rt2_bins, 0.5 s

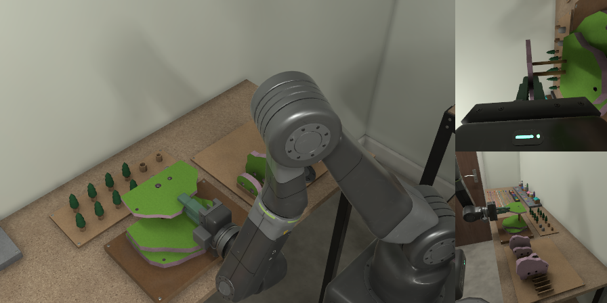R 455 257 138, 100 -1 0, 0 0 -100, 9. Base. Camera -143 697 972, 53 -50 -68, -69 -72 -1

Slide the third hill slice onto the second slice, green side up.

0 125 128 84 129 138 128 238 128 128 128
